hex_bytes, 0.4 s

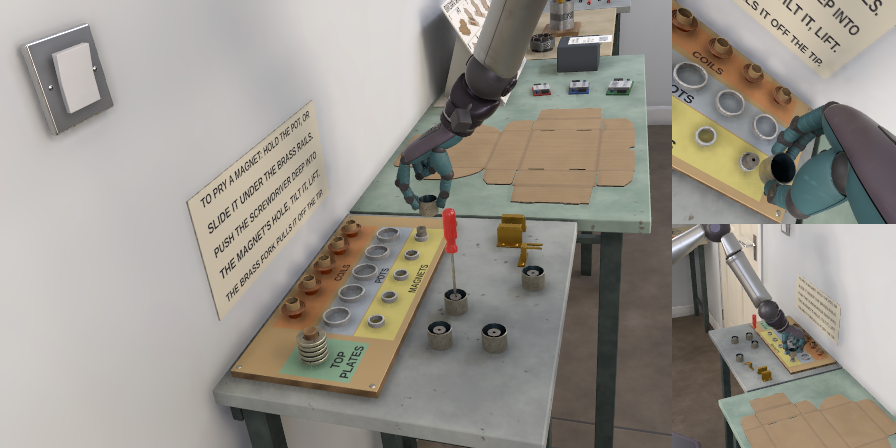R 83 489 1027, 0 100 -1, -93 1 36, 26, tips 15 26 124, 24 66 126, 6 68 125, -10 42 56, -22 42 51. Base. Camera 554, -7 44 89, 99 15 0

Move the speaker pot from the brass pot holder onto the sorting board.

8A1A6C90F800800800E2D800800800800800800800800800800800800800800800800800800
